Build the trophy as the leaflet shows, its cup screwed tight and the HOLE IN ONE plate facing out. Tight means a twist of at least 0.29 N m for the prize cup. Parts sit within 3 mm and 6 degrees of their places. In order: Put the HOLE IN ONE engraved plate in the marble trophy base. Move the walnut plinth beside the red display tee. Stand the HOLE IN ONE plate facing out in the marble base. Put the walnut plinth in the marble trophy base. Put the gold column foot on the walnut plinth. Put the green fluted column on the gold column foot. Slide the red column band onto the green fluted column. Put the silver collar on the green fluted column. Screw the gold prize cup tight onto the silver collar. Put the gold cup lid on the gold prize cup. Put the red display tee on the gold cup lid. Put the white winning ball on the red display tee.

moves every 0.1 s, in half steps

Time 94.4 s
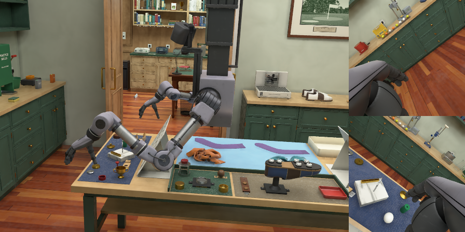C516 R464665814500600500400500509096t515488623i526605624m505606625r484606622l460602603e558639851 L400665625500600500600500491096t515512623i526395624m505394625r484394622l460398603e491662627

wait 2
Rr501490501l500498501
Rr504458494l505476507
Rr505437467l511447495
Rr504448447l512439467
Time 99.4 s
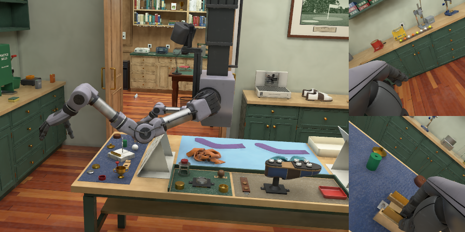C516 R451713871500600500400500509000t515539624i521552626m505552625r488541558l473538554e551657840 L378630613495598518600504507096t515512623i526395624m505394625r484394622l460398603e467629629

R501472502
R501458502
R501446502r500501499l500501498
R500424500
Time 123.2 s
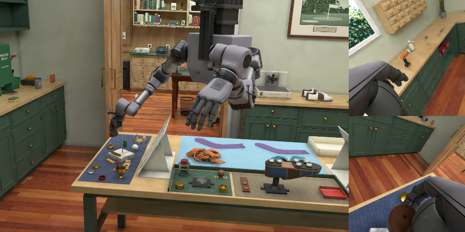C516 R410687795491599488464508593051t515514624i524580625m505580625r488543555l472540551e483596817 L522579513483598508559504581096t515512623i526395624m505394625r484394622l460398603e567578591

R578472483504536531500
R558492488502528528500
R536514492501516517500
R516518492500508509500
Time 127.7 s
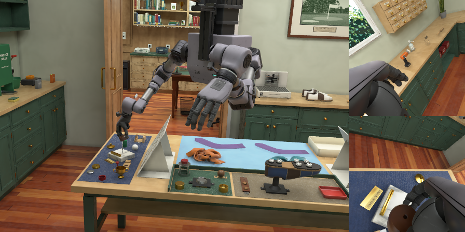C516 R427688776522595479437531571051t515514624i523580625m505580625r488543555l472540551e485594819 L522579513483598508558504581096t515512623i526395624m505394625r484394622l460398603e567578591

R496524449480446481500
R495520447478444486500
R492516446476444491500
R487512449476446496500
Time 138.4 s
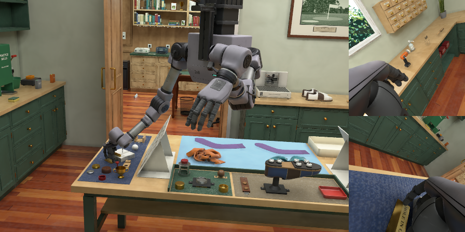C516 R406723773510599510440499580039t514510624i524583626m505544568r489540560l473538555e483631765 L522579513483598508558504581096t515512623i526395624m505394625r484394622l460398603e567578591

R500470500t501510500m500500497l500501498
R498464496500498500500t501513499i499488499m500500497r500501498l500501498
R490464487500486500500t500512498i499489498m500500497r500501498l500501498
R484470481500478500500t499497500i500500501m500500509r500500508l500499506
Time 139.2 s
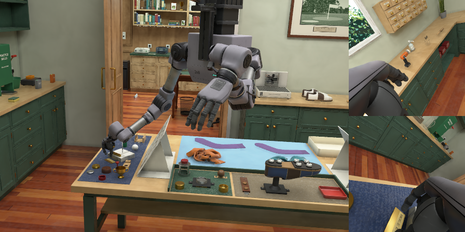C516 R404714771509599511432498574018t515523624i522568625m505544574r489540566l473538559e486630772 L522579513483598508558504581096t515512623i526395624m505394625r484394622l460398603e567578591

Rt500504500i500496500
Rt500504500i500496500
Rt500503500i500496500
Rt500503500i500496500
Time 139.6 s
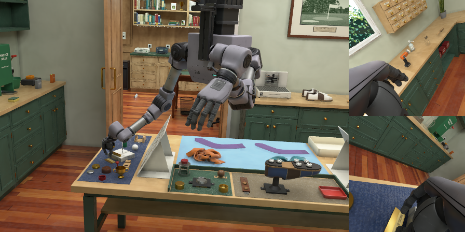C516 R404714770509599510432499574011t515527624i522563625m505544574r489540566l473538559e486630772 L522579513483598508558504581096t515512623i526395624m505394625r484394622l460398603e567578591

Rt500503500i500496500
Rt500504500i500495500
Ri500495500
Rt500504500i500495500
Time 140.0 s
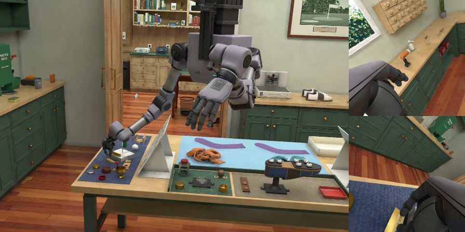C516 R404714771509599510432499574004t515531624i521558626m505544574r489540566l473538559e486630772 L522579513483598508559504581096t515512623i526395624m505394625r484394622l460398603e567578591

Rt500504500i500495500
Ri500495500
Rt500504500i500495500
Ri500495499
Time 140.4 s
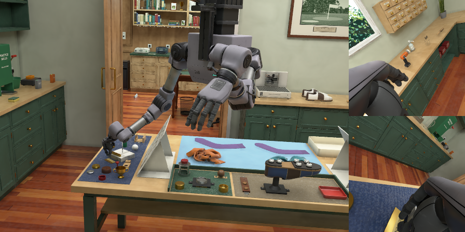C516 R404714770509599510433499574000t515535624i521552626m505544574r489540566l473538559e486630772 L522579513483598508559504581096t515512623i526395624m505394625r484394622l460398603e567578591

Rt499499501i500503501
Rt499485503i502521504
Rt500469503i504541503
Rt501462500i504541500
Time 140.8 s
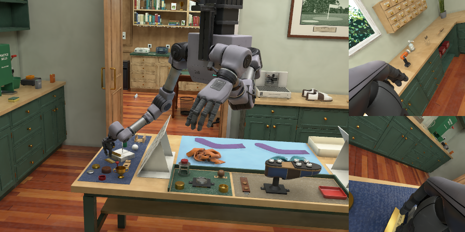C516 R404714770509599510433499574019t514523627i522571629m505544574r489540566l473538559e486630772 L522579513483598508559504581096t515512623i526395624m505394625r484394622l460398603e567578591

Rt500465496i503533496
Ri502519496
Rt500489497
hold
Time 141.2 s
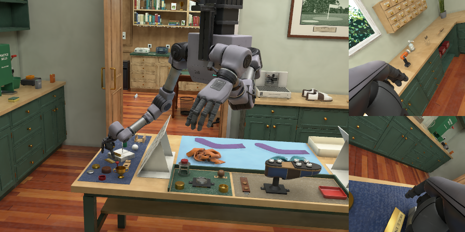C516 R404714770509599510433499574070t515489623i526603625m505544574r489540566l473538559e486630772 L522579513483598508559504581096t515512623i526395624m505394625r484394622l460398603e567578591

hold
hold
R505518511500508500500t500504501i500497500
R509536520500516500500i500496501m500500499r500500499
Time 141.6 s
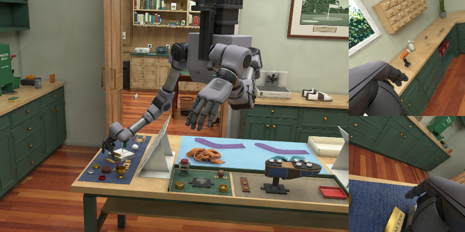C516 R405717772510599510435499576067t515490624i525600626m505544574r489540566l473538559e485630771 L522579513483598508558504581096t515512623i526395624m505394625r484394622l460398603e567578591

R510550517500514500500i500499500m500500499r500499500
R503548505t500504501r500499500
R500530500500502500500t500508502i500499500m500500499r500500499l500500499
R500510500t499500500i501504499m500500501r500501500l500500501
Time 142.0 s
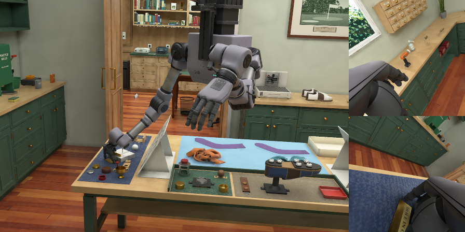C516 R405724773510599510439499579059t515496625i525595627m505544573r489540565l473538559e482631764 L522579513483598508558504581096t515512623i526395624m505394625r484394622l460398603e567578591

Rt500502501i501502500m500500501r500501500l500500499
Rt500506501i500498500m500500498r500501498l500500498
R502502499t501511501i500494501r500500497
Rt500508501i500496501m500500497r500500497l500500497
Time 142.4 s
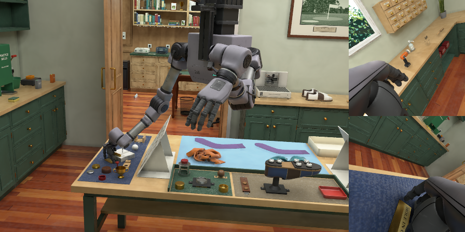C516 R405724773510599510439498579055t515500626i525595627m505544572r489541563l473538557e482631764 L522579513483598508559504581096t515512623i526395624m505394625r484394622l460398603e567578591

R501502497t500503500i500498500m500500497r500500497
R497504493m500500497r500500497l500500498
R489504485i500499500m500500497l500500498
R484502476m500500497r500501497l500501498
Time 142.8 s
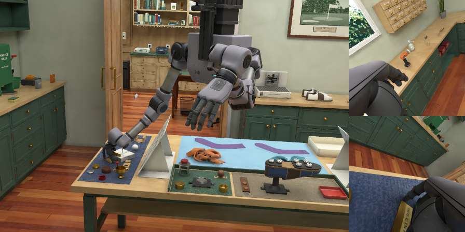C516 R404724772510599510439498579054t513501626i525596627m505544568r489540560l473538554e481630762 L522579513483598508559504581096t515512623i526395624m505394625r484394622l460398603e567578591

R482502475t502501500i500499500m500500497r500501498
R483502477m500500499r500501499
R484502481
R491502485r500500501
